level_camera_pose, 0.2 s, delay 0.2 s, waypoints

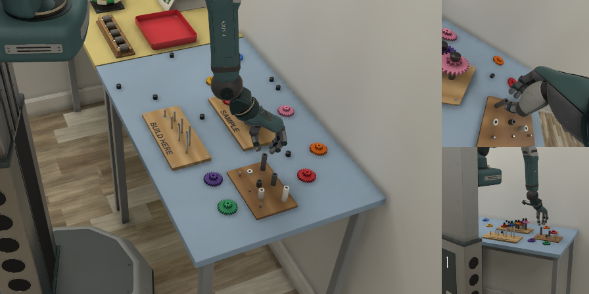R 173 1004 1116, 0 100 0, 100 0 0, 20, tips 15 29 124, 24 64 126, 6 64 125. Base. Camera 1096, 4 67 74, 100 -6 0
R543751529500600500600500500020t500500500i500500500m500500500 B500500500

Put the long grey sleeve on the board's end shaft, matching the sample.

R543754529500600500600500500020
